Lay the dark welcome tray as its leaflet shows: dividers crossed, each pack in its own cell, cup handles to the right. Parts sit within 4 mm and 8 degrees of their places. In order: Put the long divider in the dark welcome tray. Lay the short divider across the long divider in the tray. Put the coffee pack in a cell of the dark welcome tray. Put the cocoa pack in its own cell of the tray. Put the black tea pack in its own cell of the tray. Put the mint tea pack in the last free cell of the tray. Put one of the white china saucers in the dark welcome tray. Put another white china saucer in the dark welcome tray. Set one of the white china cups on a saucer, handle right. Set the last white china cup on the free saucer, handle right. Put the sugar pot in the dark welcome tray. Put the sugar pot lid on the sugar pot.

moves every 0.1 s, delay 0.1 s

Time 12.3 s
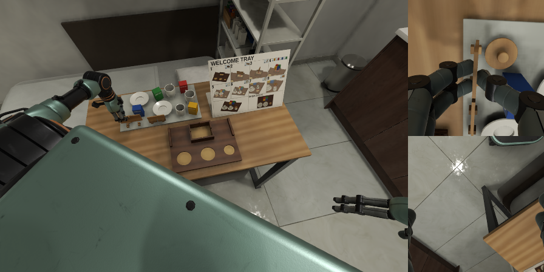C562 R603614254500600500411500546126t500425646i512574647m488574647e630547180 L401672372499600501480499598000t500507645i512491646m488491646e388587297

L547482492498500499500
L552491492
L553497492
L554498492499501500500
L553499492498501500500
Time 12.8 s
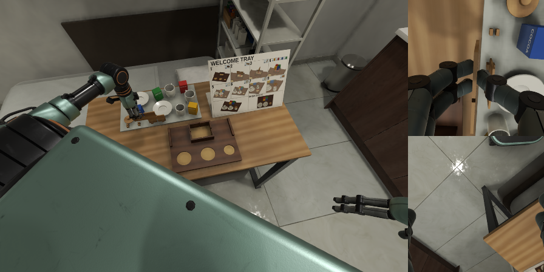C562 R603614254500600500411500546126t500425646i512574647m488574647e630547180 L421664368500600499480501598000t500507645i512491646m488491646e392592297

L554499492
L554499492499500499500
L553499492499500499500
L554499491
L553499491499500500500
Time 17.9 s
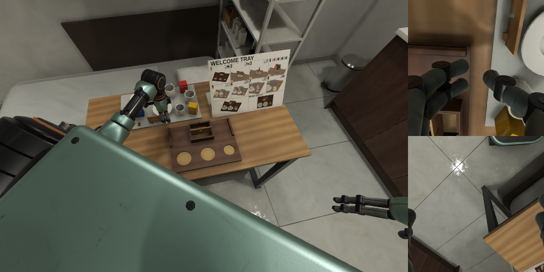C562 R603614254500600500411500546126t500425646i512574647m488574647e630547180 L454673371501600498481502598015t500516645i512484646m488485646e420614299

L455500513501500500500
L466500509501500500500
L481500505
hold
hold
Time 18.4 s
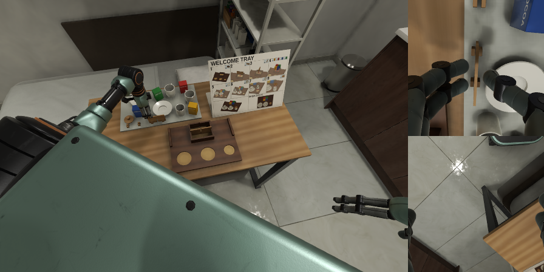C562 R603614254500600500411500546126t500425646i512574647m488574647e630547180 L430674378500600500480500598015t500516645i512484646m488485646e409605302

hold
hold
hold
hold
L500500498
hold
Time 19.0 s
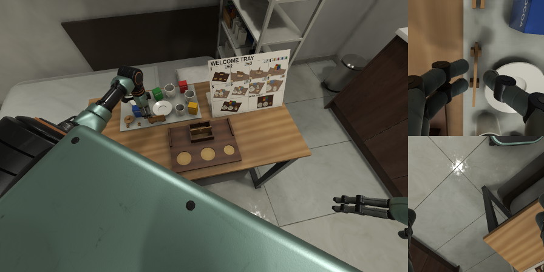C562 R603614254500600500411500546126t500425646i512574647m488574647e630547180 L430674378500600500480500598015t500516645i512484646m488485646e409606302

hold
hold
L500513499
L501526500
L501526500
L500513500
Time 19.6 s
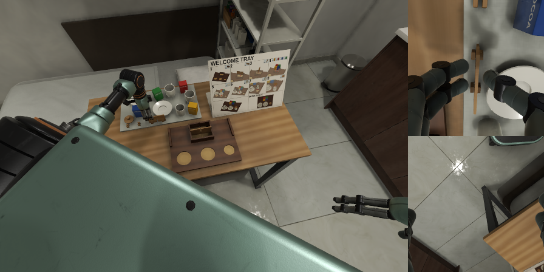C562 R603614254500600500411500546126t500425646i512574647m488574647e630547180 L430678378500600500480500598015t500516645i512484646m488485646e412608302

L499504499
hold
hold
hold
hold
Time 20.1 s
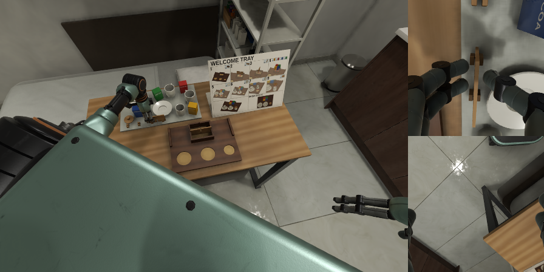C562 R603614254500600500411500546126t500425646i512574647m488574647e630547180 L430683378500600500480500598015t500516645i512484646m488485646e414609302

hold
hold
L500499500
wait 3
Lt500495500i500505500m500505500
hold
hold
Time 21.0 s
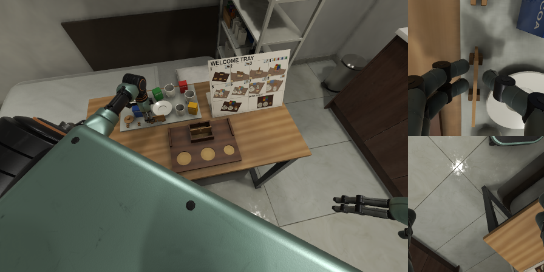C562 R603614254500600500411500546126t500425646i512574647m488574647e630547180 L430683378500600500480500598011t500514645i512486647m488486647e414609302

Lt500495500i500505500m500505500
L499499499t500495500i500505500m500505500
Li500505500m500505500
Lt500499500i500501500m500501500
Lt500494497i500504498m500504498
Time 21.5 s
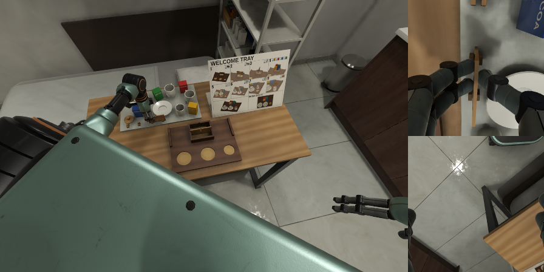C562 R603614254500600500411500546126t500425646i512574647m488574647e630547180 L430683378500600500480500598001t500510646i512491647m488491647e414609302

Lt500488494i500508496m500508496
Lt500485492i500511494m500511494
L500494499i500511495
L500484499t500486493i500511495m500511495
L502473498500499500500
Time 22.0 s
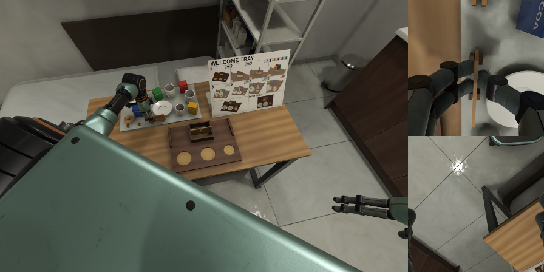C562 R603614254500600500411500546126t500425646i512574647m488574647e630547180 L430682378500600500480500598000t500508645i512492646m488492646e413608302

L505465497500496500500
L513463494500490500500
L524467490499483500500
L533476487498478499500
L537486486499476499500
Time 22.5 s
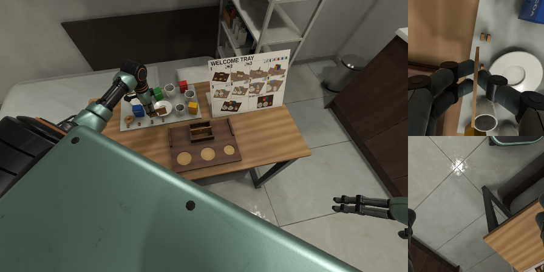C562 R603614254500600500411500546126t500425646i512574647m488574647e630547180 L438665375500600500463500593000t500508645i512492646m488492646e409605302

L537494486499475499500
L537497486499475499500
L536499486499475499500
L537499486499475499500
L537499486499475499500
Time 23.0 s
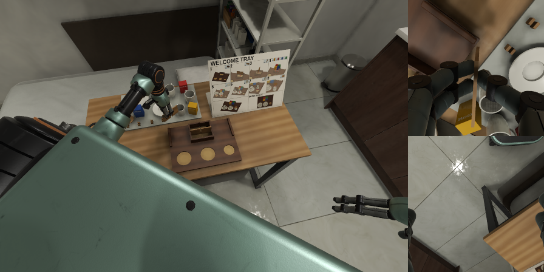C562 R603614254500600500411500546126t500425646i512574647m488574647e630547180 L457663368502600499427502568000t500508645i512492646m488492646e419613299

L538499486499475499500
L537500486499475499500
L536499485499475498500
L535499485500475498500
L536499486500475499500
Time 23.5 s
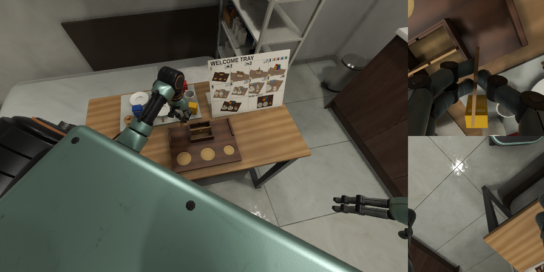C562 R603614254500600500411500546126t500425646i512574647m488574647e629547180 L476663361505600499404505529000t500508645i512492646m488492646e435620294

L536501486500475499500
L536503486500476499500
L532507487500479499500
L525512490500483499500
L515513494500489499500
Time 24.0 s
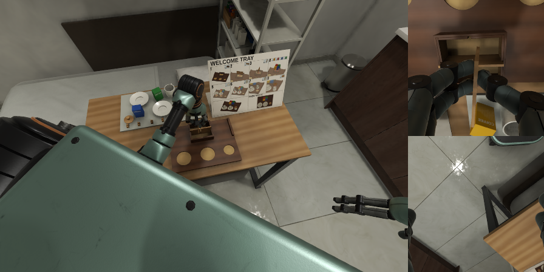C562 R603614254500600500411500546126t500425646i512574647m488574647e629547180 L493665355506600501401506491000t500508645i512492646m488492646e453624286

L505507497
L499501499
hold
hold
hold
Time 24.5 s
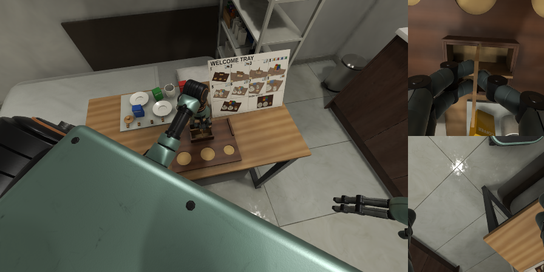C562 R603614254500600500411500546126t500425646i512574647m488574647e629547180 L497668354507600501402507481000t500508645i512492646m488492646e457625284

hold
hold
L498500500
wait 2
L499499499
L499499499500499500500
L499501500500499501500
L499503501500499502500
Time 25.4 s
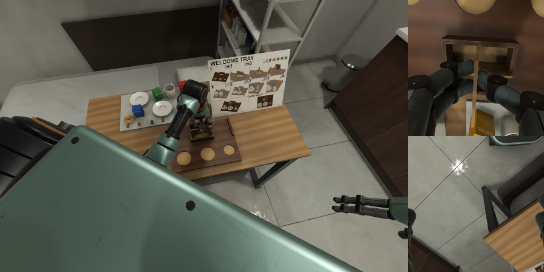C562 R603614254500600500411500546126t500425646i512574647m488574647e629547180 L497668354507600501402507481000t500508645i512492646m488492646e457625284

L500508501
L500512500500500501500
L499509500
hold
hold
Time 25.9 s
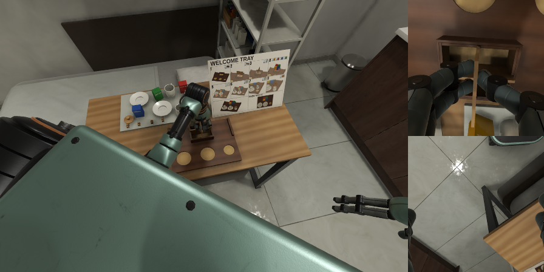C562 R603614254500600500411500546126t500425646i512574647m488574647e629547180 L497673354504600501402504480000t500508645i512492646m488492646e458625284

hold
L498500499
L498502499
L499507499
L499513499
L499518499
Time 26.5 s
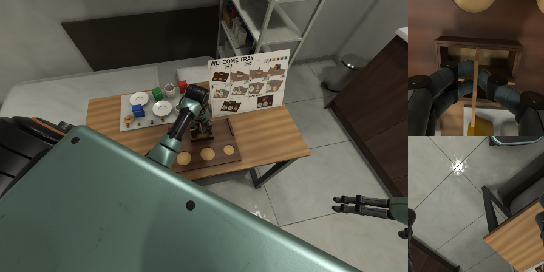C562 R603614254500600500411500546126t500425646i512574647m488574647e629547180 L497675354504600501402504480000t500508645i512492646m488492646e458625283

L499520500
L499517500
L499512499
L499506499
hold
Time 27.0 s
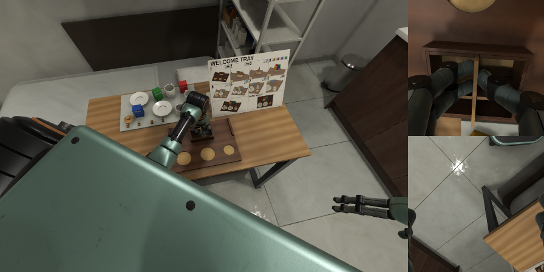C562 R603614254500600500411500546126t500425646i512574647m488574647e629547180 L497683354504600501402504480000t500508645i512492646m488492646e458625283

hold
Lt500490495i500509496m500509496
Lt500496499i500503499m500503499
Lt500501500i500499500m500499500
Lt500502500i500498500m500498500
Lt500503500i500497500m500497500
L499498500t500504500i500496500m500496500
L499490500t500513500i500488500m500488500
L498481501500499500500t500520500i500481500m500481500
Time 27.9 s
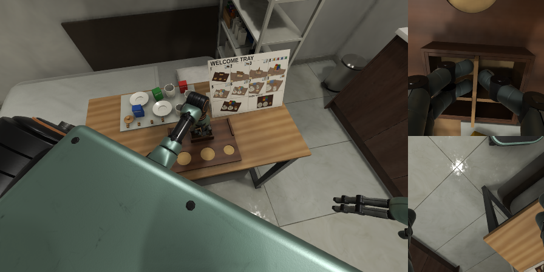C562 R603614254500600500411500546126t500425646i512574647m488574647e629547180 L497683354504600501402504480005t500511645i512489646m488489646e458625283

L496477509500493500500
L493480518500485500500
L491486526500479501500i500495500m500495500
L490493528499477501500
L490495530499476501500
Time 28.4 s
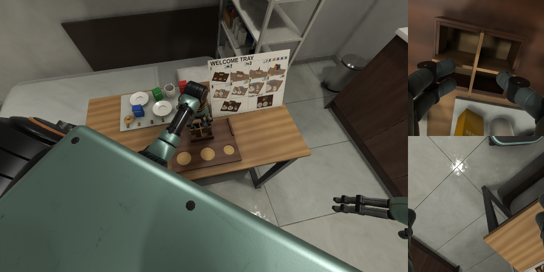C562 R603614254500600500411500546126t500425646i512574647m488574647e629547180 L495674361503600502407504463043t500531645i512471646m488470646e457623289

L490497530499476500500
L490497530500476500500
L490498529500476501500
L490499529500476501500
L490499529500476500500
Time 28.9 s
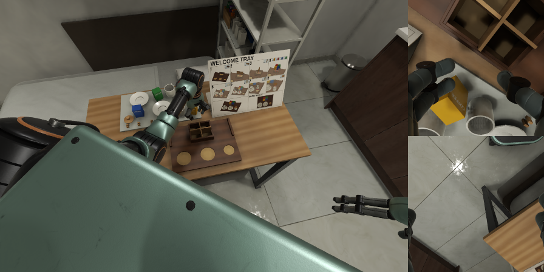C562 R603614254500600500411500546126t500425646i512574647m488574647e629547180 L491673375501600501428502430044t500531645i512470647m488470646e457617303

L490499529500476500500
L491499529499476500500
L491500527499478500500
L492501522500482500500
L495500514500488500500
